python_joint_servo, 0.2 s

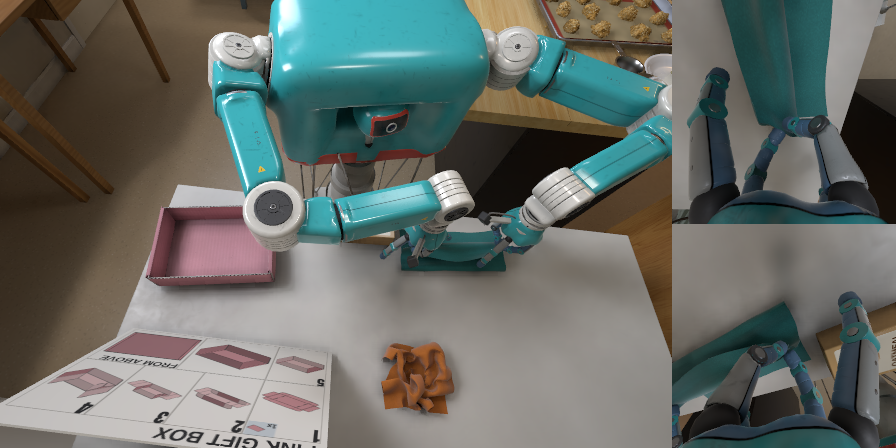R joints 87 11 -72 92 82 -92 -92, 352 71 819, 0 0 -100, -99 -17 0, 0, tips 0 -4 124, 76 0 122, 0 9 123, -85 0 117. L joints 68 74 -67 128 -94 84 -78, 369 276 823, 0 1 -100, -85 -53 -1, 0, tips 0 7 121, 76 0 122, 0 -6 121, -76 0 122. Torso joints 341. Base. Camera 619 -178 1488, -46 10 -88, 13 99 5
right.servo_j([1.526, 0.186, -1.262, 1.610, 1.427, -1.600, -1.609])
right.gripper.move(0.000)
right.move_thumb(0.000, -0.004, 0.124)
right.move_index(0.076, 0.000, 0.122)
right.move_middle(0.000, 0.009, 0.123)
right.move_ring(-0.085, 0.000, 0.117)
left.servo_j([1.194, 1.288, -1.161, 2.242, -1.644, 1.470, -1.370])
left.gripper.move(0.000)
left.move_thumb(0.000, 0.007, 0.121)
left.move_index(0.076, 0.000, 0.122)
left.move_middle(0.000, -0.006, 0.121)
left.move_ring(-0.076, 0.000, 0.122)
torso.move(0.341)
base.move(0.000, 0.000, 0.000)

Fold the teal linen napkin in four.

right.servo_j([1.513, 0.173, -1.277, 1.631, 1.411, -1.592, -1.578])
right.move_thumb(0.000, 0.011, 0.114)
right.move_middle(0.000, -0.013, 0.109)
right.move_ring(-0.085, 0.000, 0.118)
left.servo_j([1.165, 1.302, -1.170, 2.283, -1.673, 1.453, -1.347])
left.move_thumb(0.000, 0.002, 0.119)
left.move_index(0.075, 0.000, 0.122)
left.move_middle(0.000, 0.001, 0.116)
left.move_ring(-0.075, 0.000, 0.121)
